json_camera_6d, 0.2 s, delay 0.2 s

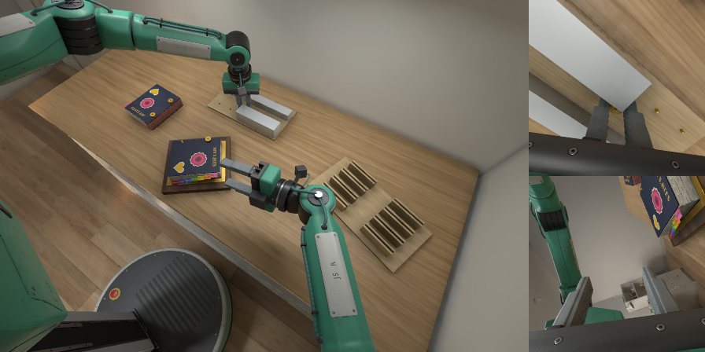R -81 -5 566, -89 -32 31, 4 64 77, 60. L -68 -240 853, 3 49 87, -100 -4 5, 17. Base. Camera 659, -3 -49 -87
{"right": {"position": [-0.081, -0.005, 0.566], "rotation": [0.447, -0.700, 0.557, 0.040, 0.638, 0.769], "gripper": 0.060}, "left": {"position": [-0.068, -0.240, 0.853], "rotation": [-0.058, 0.870, -0.489, -0.998, -0.038, 0.052], "gripper": 0.017}, "base": [0.000, 0.000, 0.000]}

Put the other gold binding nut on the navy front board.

{"right": {"position": [-0.081, -0.005, 0.566], "rotation": [0.447, -0.700, 0.556, 0.041, 0.637, 0.769], "gripper": 0.060}, "left": {"position": [-0.096, -0.237, 0.801], "rotation": [0.220, 0.844, -0.489, -0.975, 0.204, -0.086], "gripper": 0.013}, "base": [0.000, 0.000, 0.000]}
